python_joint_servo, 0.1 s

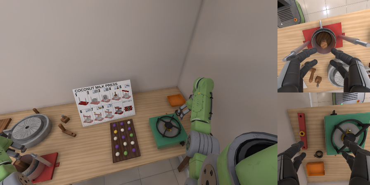R joints 36 0 72 35 129 136 10, 466 -474 192, 0 1 -100, 12 99 1, 106, tips 18 -61 147, 18 61 146, -18 61 146, -18 -61 147. L joints 36 21 42 47 125 142 -18, 506 512 195, 0 1 -100, 28 96 1, 36, tips 19 26 147, 18 -26 146, -18 -25 146, -18 25 146. Torso joints 812. Base. Camera 113 -23 843, 69 -21 -69, -29 -96 0
right.servo_j([0.629, 0.004, 1.250, 0.608, 2.257, 2.376, 0.171])
right.gripper.move(0.106)
right.move_thumb(0.018, -0.061, 0.147)
right.move_index(0.018, 0.061, 0.146)
right.move_middle(-0.018, 0.061, 0.146)
right.move_ring(-0.018, -0.061, 0.147)
left.servo_j([0.635, 0.371, 0.725, 0.825, 2.173, 2.472, -0.316])
left.gripper.move(0.036)
left.move_thumb(0.019, 0.026, 0.147)
left.move_index(0.018, -0.026, 0.146)
left.move_middle(-0.018, -0.025, 0.146)
left.move_ring(-0.018, 0.025, 0.146)
torso.move(0.812)
base.move(0.000, 0.000, 0.000)

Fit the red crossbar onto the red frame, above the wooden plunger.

right.servo_j([0.721, 0.147, 1.039, 0.593, 2.357, 2.217, 0.210])
right.move_ring(-0.018, -0.060, 0.147)
left.move_index(0.018, -0.027, 0.146)
left.move_middle(-0.018, -0.026, 0.146)
